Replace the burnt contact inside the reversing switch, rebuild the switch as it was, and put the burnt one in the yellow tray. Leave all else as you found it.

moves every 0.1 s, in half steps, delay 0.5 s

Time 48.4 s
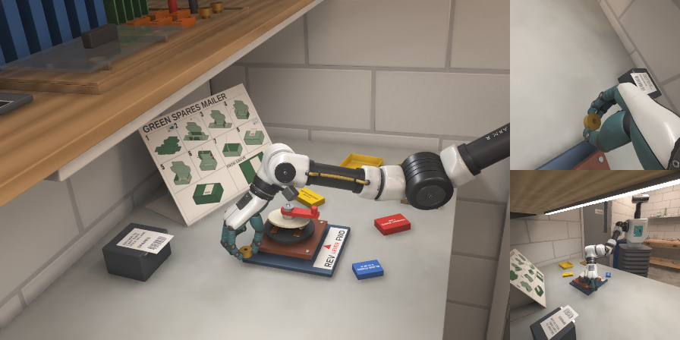C526 R480675500501600499403501474021t516528624i523564625m506564625r490543556l478542551e581632496

R503496499
R504496497502500501500
hold
hold
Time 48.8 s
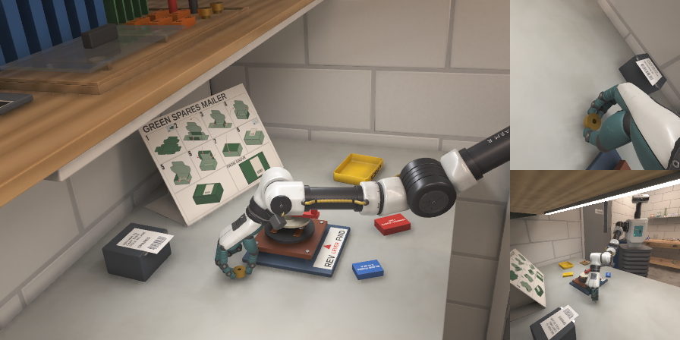C526 R477683498501600499401500486021t516527624i523564625m506564625r490543556l478542551e580632491

R503494499
hold
R502494501
R500494500
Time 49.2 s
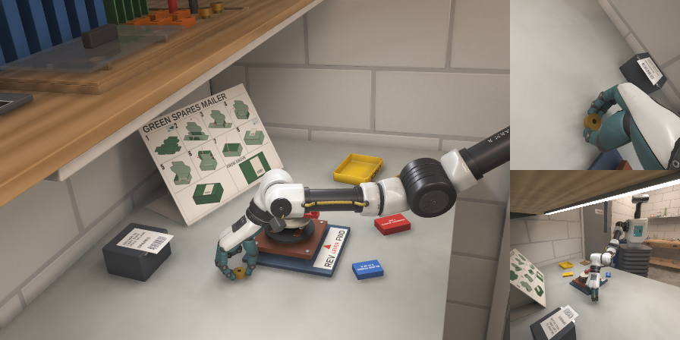C526 R477683498500600500401500486021t516527624i523564625m506564625r490543556l478542551e580632490

hold
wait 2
Rt500508498i500496499m500496499
R504494500t500501500i500499500m500499500
Rt500498500i500502500m500502500
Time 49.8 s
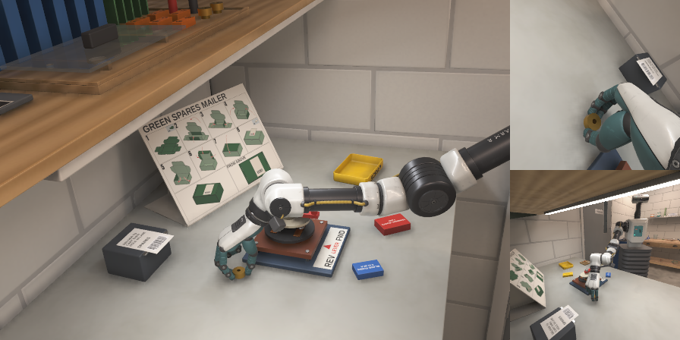C526 R477683498500600500401500486021t516527624i523564625m506564625r490543556l478542551e579631490

R503492499t500496500i500504500m500504500
R504484497t500490500i500511500m500512500r500499502l500499501
R504474497t500489500i500512500m500512500r500500504l501497503
R504466500t500494500r500499504l500499504
R503466499i500504500r500497504l500499503
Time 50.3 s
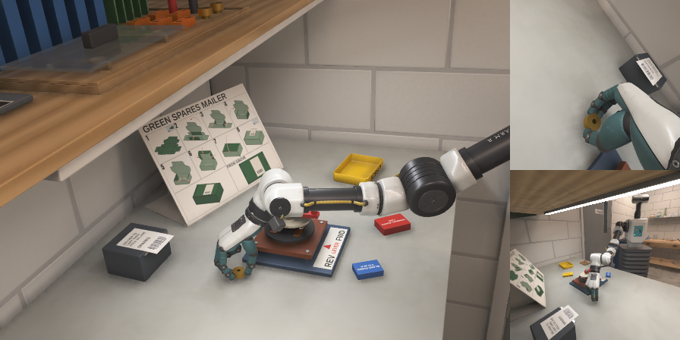C526 R477683498500600500401500486024t515525624i524565625m506565625r490543556l478542551e580631491

R503476499r500497504l500501504
Rr500498503
Rr500500502
Rr500500502l500500501
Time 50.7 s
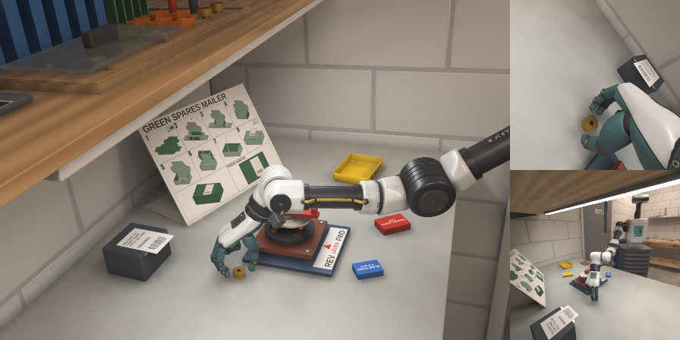C526 R477678498500600500401500486047t515515624i523577625m506578625r490542560l478540554e580631491

hold
Rr500501502l501499502
Rt500499500i500502500
Rt500493501i499508502m500491497
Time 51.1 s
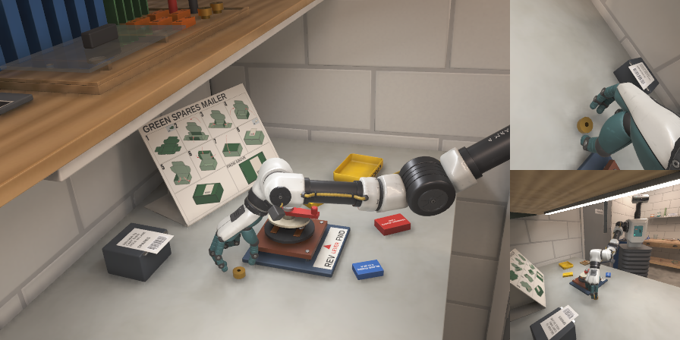C526 R477676498500600500401500486048t515515624i524578625m506578625r490539564l478540558e580631491

Rt499484501i495518501m499474480
Rt500477500i494522499m500468461
Rt500480498i493517497m501479457
hold
Rm500498491
Rm500500497
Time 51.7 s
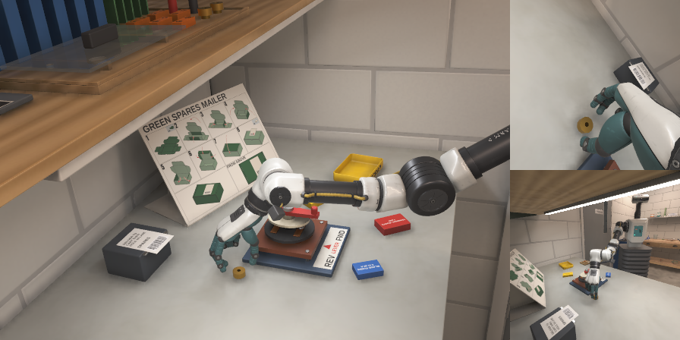C526 R477676498500600500401500486056t515504626i520593627m505557611r490540566l479540560e580631491

Rm500500498
R506482501500498500500t500516501i500489501
R513458505500492500500
R528434519499478502500t500513500i500486500
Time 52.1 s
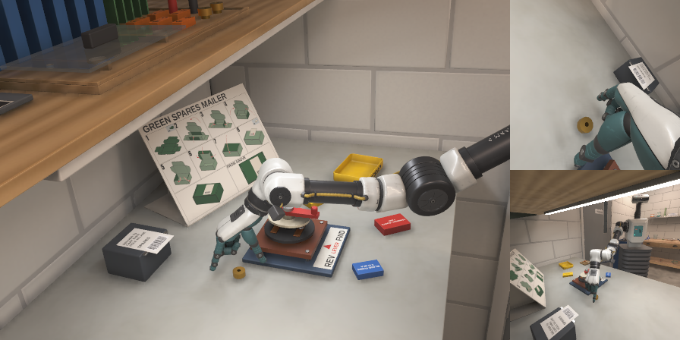C526 R477676498500600500401500486071t515488623i515605624m506543577r490540566l479540560e580631491

R551418536499458502500t500512500i500487500
R575418552500442500500t500515500i500486500
R588420561500428500500t500503500i500496500
R593430564498422499500t500506500i500495500m500500499r500500499l500500499
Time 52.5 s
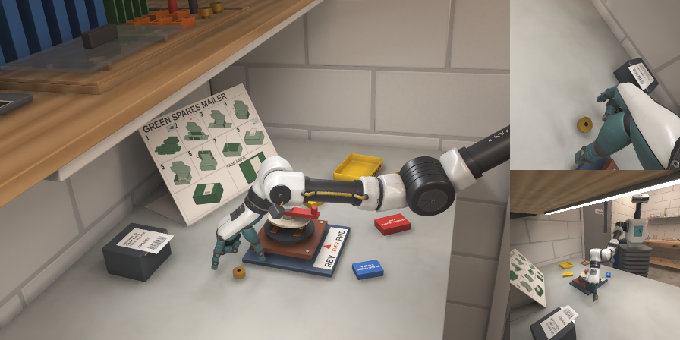C526 R478673499500600500401500484054t515501624i515595625m506544575r490540566l479540560e580632493

R591442563499424497500t500502500i500495500m500500499l500499500
R582458556499432497500m500499500
R570470547498442499500t500499500i500499500m500500501
R556488536498454499500t501507499i501493499m500500499l500500499
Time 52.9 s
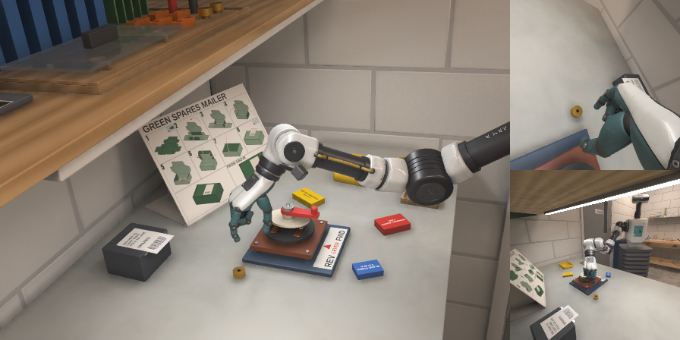C526 R491658508499600501414500449033t515514624i515581625m506544575r490540566l479540560e586632511

R541508526498466499500t500502500i500499500m500501500r500500501l500501500
R526514516498480499500t500506500i500494500m500500499r499500500
R512506506t499499501i499502501m500500501
hold
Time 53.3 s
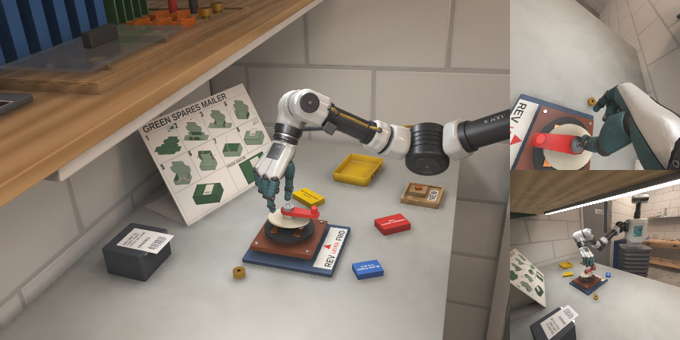C526 R508648521499600500452500413029t515516624i515576625m506543574r490540566l479539560e591625528

R504496497t500498500i500503500
hold
R503506499502498501500
R501524498503496499500
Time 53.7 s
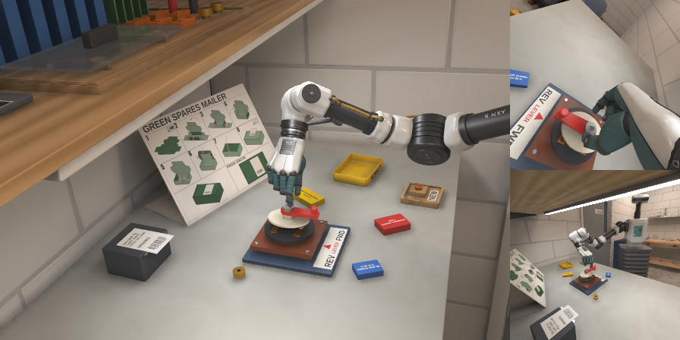C526 R512651524500600500463499407022t515521624i515572625m506543574r490540566l479540560e593623532

R502536496
R502534496
R503522499
hold
hold
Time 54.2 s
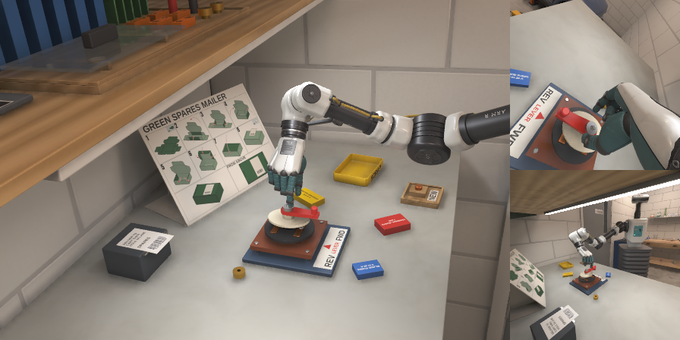C526 R512652525500600500463500407025t515519624i515575625m506543574r490540566l479540560e593624531

R504496497
hold
hold
hold
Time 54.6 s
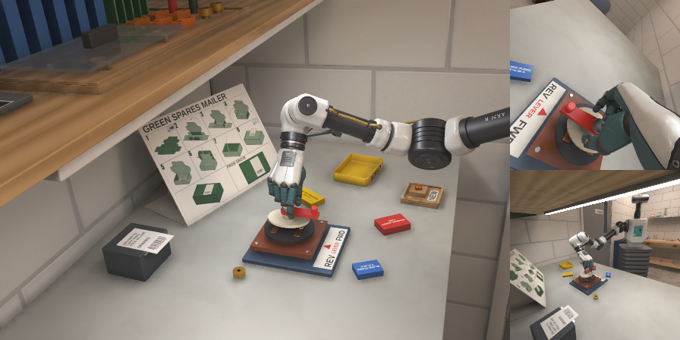C526 R512659524500600500464501407026t515519624i515575625m506543574r490540566l479540560e593626530

hold
R504498497
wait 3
Rt500506500i500495500
hold
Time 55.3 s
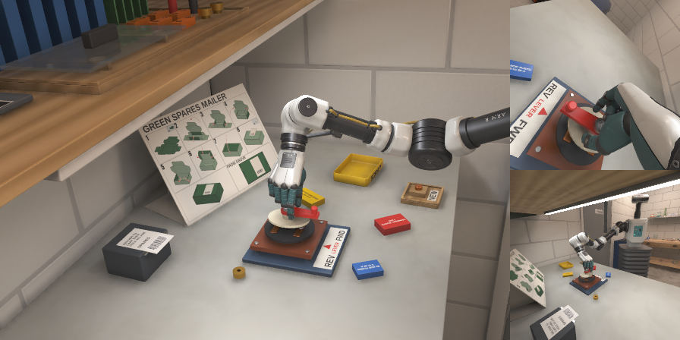C526 R512659524500600501464501407026t515519624i515575625m506543574r490540566l479540560e593626530

Rt500506500i500495500
Rt500505500i500495500
Rt500504500i500495500
Rt500504500i500495500
Rt500500499i500498500
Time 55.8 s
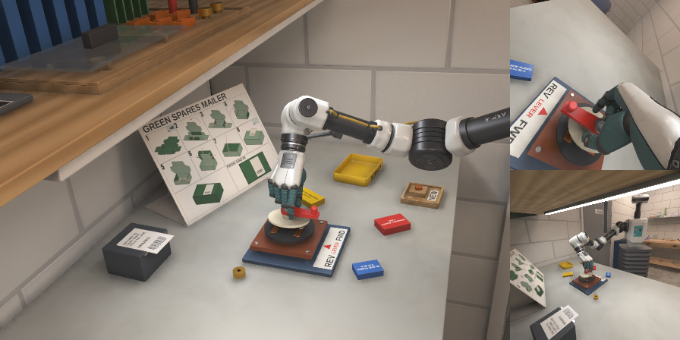C526 R512659524500600501464501407020t515523625i515572625m506543574r490540566l479540560e593626530

Rt501508498i501492498m500500499l500500499
Rt501517495i502484495m500500497r500500497l500500497
Rt502523492i503478492
R504492497t502522493m500500497r500500497l501501497
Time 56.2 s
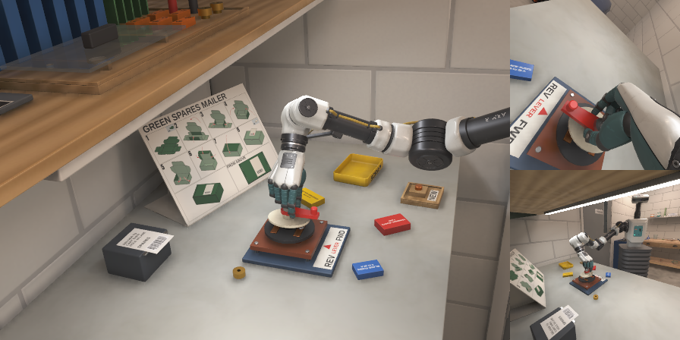C526 R512659524500600501464501407013t515527625i515567626m506543574r490540566l479540560e593626530

R504484497t502522493m500500497r500500497
R503472499m500500497l501501498
R503456499m500500497r500501497l500500498
R505450494
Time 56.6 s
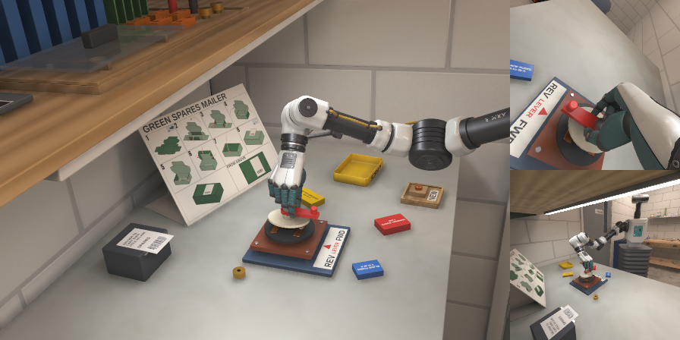C526 R512659524500600501464501407011t515529624i515566625m506544572r490540563l478540557e593626530

R507456486m500500497r500501497l500500498
R513476466
R520500443m500500497r500501498l500501498
R529522418
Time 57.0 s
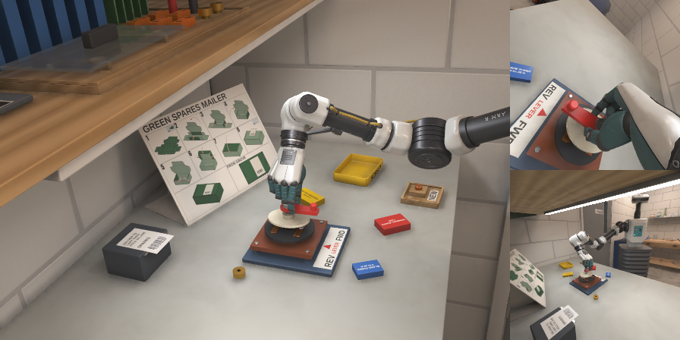C526 R512655524500600501464501407010t515529624i515565625m506544568r490540560l479541554e593625531

R533542400
R536558390m500501498r500501499
R537566389497500501500
R536570395
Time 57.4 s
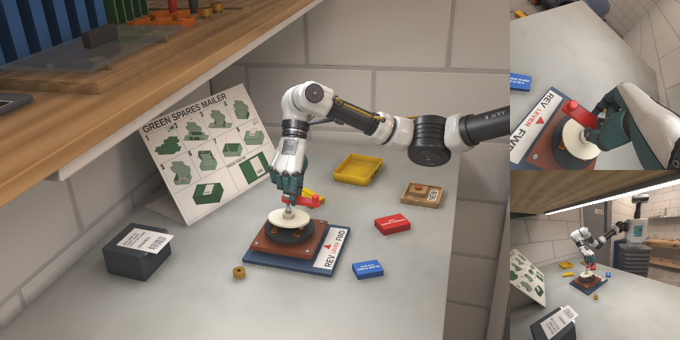C526 R514650518500600501464501407010t515529624i515565625m507544565r490541557l478541552e595626531

R533572405
R527568422
R520562439
R514552460
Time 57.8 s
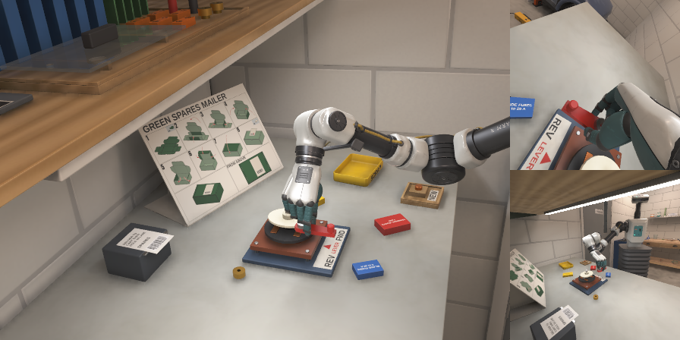C526 R522663494500600500464500407011t515529624i515565625m507545562r490542556l478542551e602639525

R508542480
R504526493
hold
R503500499
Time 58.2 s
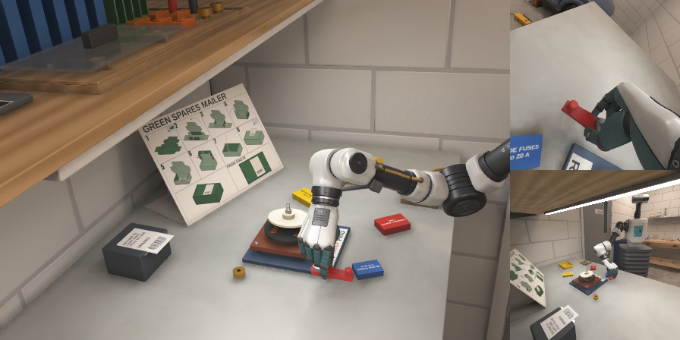C526 R527678479500600500464500407011t515529624i515565625m507545562r490542556l478542551e608651512

hold
hold
Rt501511497i502489497
Rt501500500i500499500
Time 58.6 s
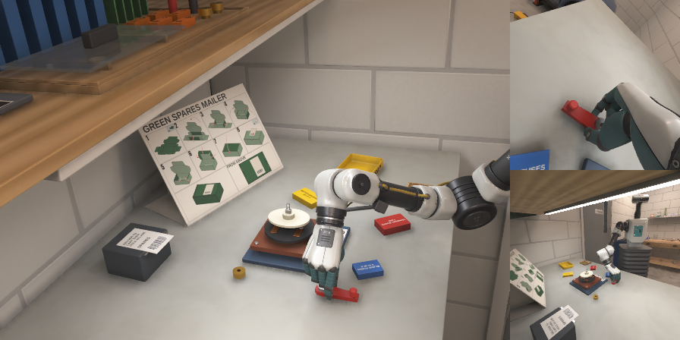C526 R528683477500600500464500407011t515529624i515565625m507545562r490542556l478542551e610654509

Rt500498500i500502500
Rt500496500i500504500
Rt500489500i500511500m500499503r500499502l500500501
Rt500488500i500512500m500499507r500497503l500500503
Rt499489500i500511500m500498507r500499506l500499504
Rt499496500m500500506r500499504l501497504
Rt500501500i500499500m500500505l501498504
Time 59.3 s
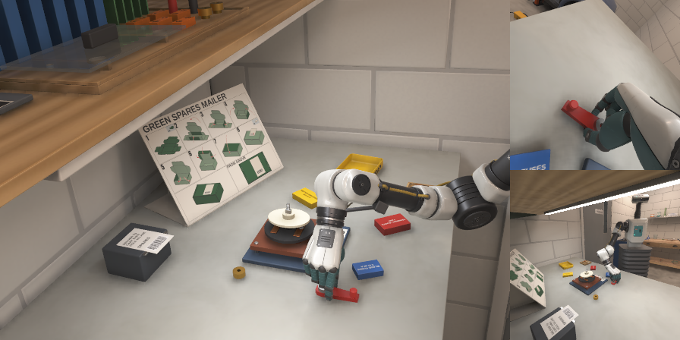C526 R528683478500600500464500407015t515526624i515568625m507545562r490542556l478542551e610654509

Ri500496500m500501504r500500505l501499504
Rt501511499i501491500m500500501r500500503l501500502
Rt501519497i501484498m500500497r500501499l500501498
Rt501521496i502480496r500500497l501500497
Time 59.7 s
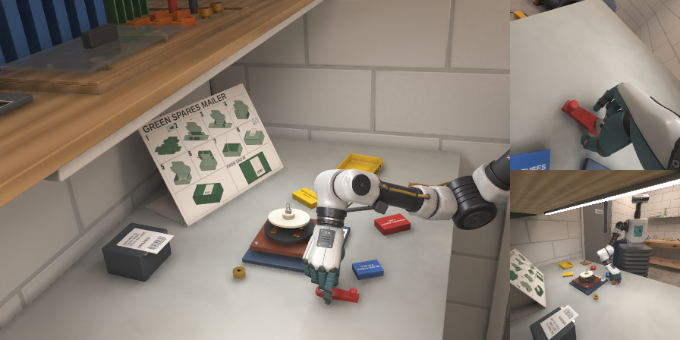C526 R528683478500600500464500407032t515514624i515580625m507543569r490540561l478541555e610654509

Rt499491501i499506500m500500502r500500502l500500501
Rt499485502i499512501m500500502r500500502l500500502
Rt499484502i499513502m500500502r500500502l500500502
Rt500493501i500504501m500500501r500500501l500500501
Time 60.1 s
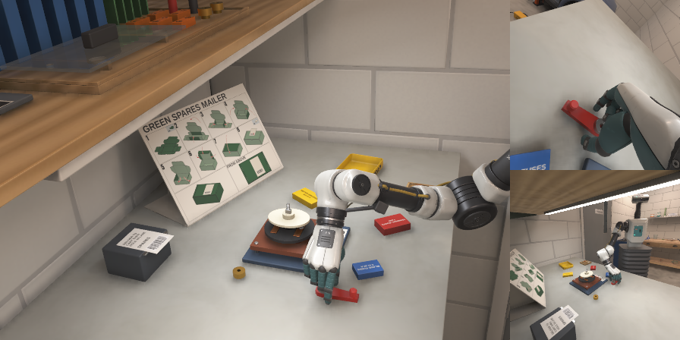C526 R528683478500600500464500407023t515521624i515574625m507543573r490540565l479539559e610654509

Ri500499500
Rt500502500
hold
R501484498t500503499
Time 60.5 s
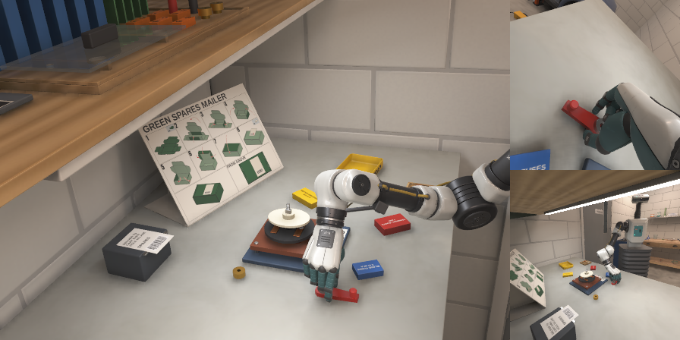C526 R528683478500600500464500407027t515518624i515577625m507543573r490540565l479539559e610654509

R501464498t500503499
R499442506500502500500
R495430518501506498500
R484422544499514497500
R474422572496524494500t500499500
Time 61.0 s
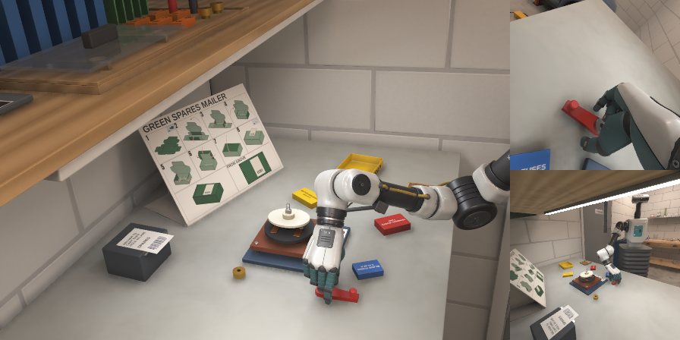C526 R528683478500600500464500407031t515514625i515578625m507543574r490540566l479539559e610654509

R464426596495532493500
R459434610495534493500
R458448611495536493500
R459458610495536493500
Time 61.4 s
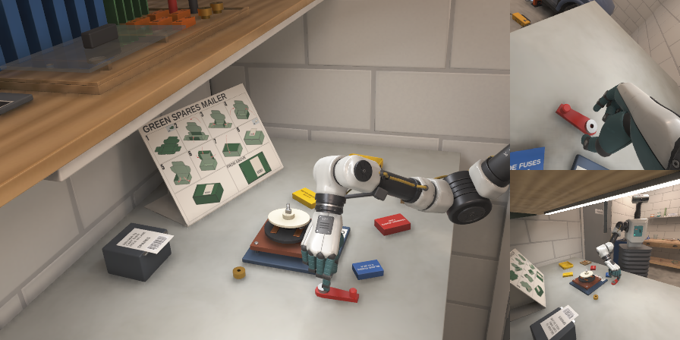C526 R527671480501600500462500408028t515517624i515578625m507543574r490540566l479539559e606649515

R463470602494532495500
R468482589496528495500
R476498569497522496500
R484512548499516497500
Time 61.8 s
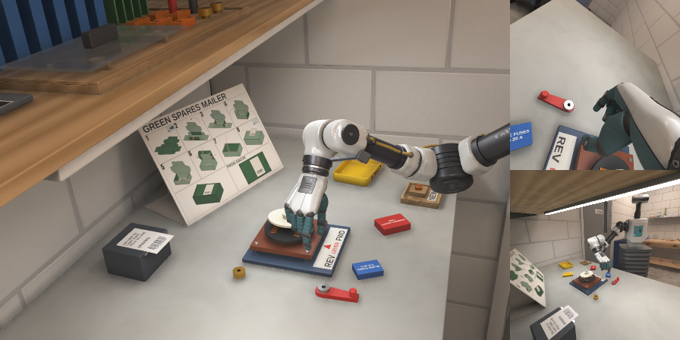C526 R517657503506600495439500420029t515516624i515578625m507543574r490540566l479539559e602635530

R493516526500508500500
hold
hold
hold
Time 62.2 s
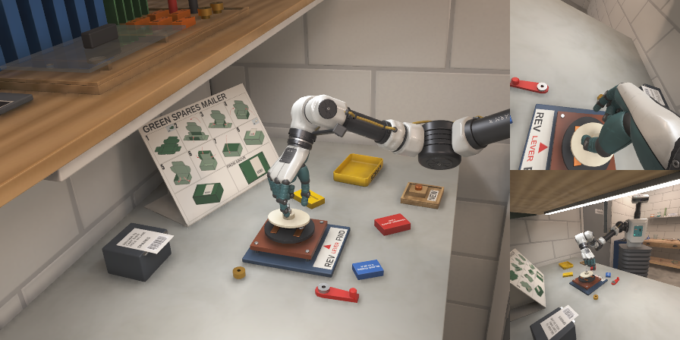C526 R510653522509599490424500435029t515516624i515578625m507543574r490540566l479539559e599627535

R501510498500506500500t501503500i501496500
R498524499500510500500t501510499i501489498m500500498r500500498l500500499
R501528498t500505500i500495499m499500500r499500500l501500500
R503522499t500498501i500503501r500500501
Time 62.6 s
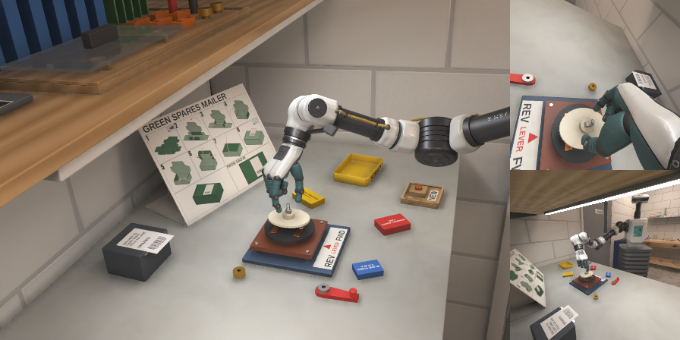C526 R509656526509599489422500438029t515516624i515578625m507543574r490540566l479539559e598627535

R503512499l500500501
hold
hold
hold
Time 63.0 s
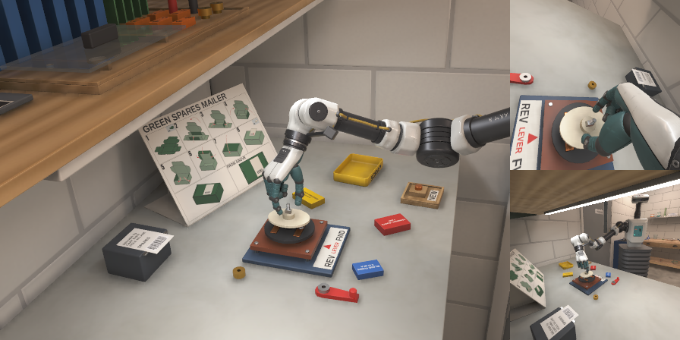C526 R508660526508599488419500441019t515523624i516570624m506543573r490540565l479539559e600629534

Rt500507500i500493500
hold
Rt500507499i500493499
Rt500506499i500493499
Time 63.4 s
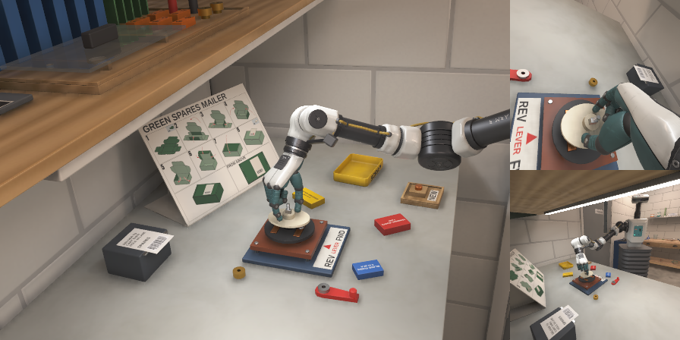C526 R508662526508599489419500441026t515519625i516575626m506543574r490540566l478539560e600629534

hold
Rt500502499i500497499
Rt501508498i501491498m501500498r500500498l501500498
Rt501515496i502485495m501500497r500500497
R504492497t501516496i502484495m500500497r500500497l501500497
R504484497t501516496i502484495m500500497r500500497
